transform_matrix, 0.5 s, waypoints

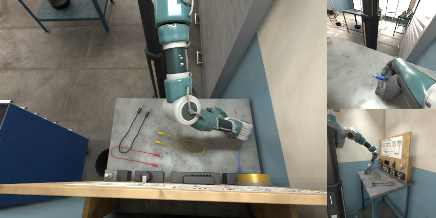R 293 -298 816, -43 -19 -88, -40 92 0, 6, tips 18 32 106, 18 62 107, 7 43 74, -10 40 66, -22 39 60. Base. Camera 232 -627 1705, -18 32 -93, 93 36 -5
matrix: -0.809 -0.401 -0.429 0.293 -0.352 0.916 -0.191 -0.298 0.470 -0.003 -0.883 0.816; gripper: 0.006; thumb: 0.018 0.032 0.106; index: 0.018 0.062 0.107; middle: 0.007 0.043 0.074; ring: -0.010 0.040 0.066; little: -0.022 0.039 0.060
base: 0.000 0.000 0.000

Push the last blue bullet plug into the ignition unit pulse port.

matrix: -0.809 -0.401 -0.429 0.292 -0.352 0.916 -0.192 -0.299 0.470 -0.004 -0.883 0.816; gripper: 0.002; thumb: 0.018 0.033 0.106; index: 0.018 0.059 0.108; middle: 0.007 0.043 0.073; ring: -0.010 0.040 0.065; little: -0.021 0.039 0.059
